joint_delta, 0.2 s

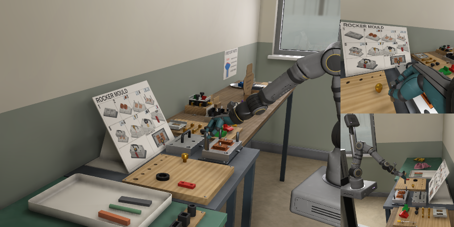R joints -69 14 -60 126 124 11 -62, 526 136 104, 31 57 -76, 88 -47 0, 4, tips 12 27 104, 13 50 105, 6 38 53. Torso joints 492. Base. Camera -260 1368 557, 60 -76 -25, -78 -62 2

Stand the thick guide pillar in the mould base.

R404443318587589552348496t501513496i502487496m500499501 B500500500
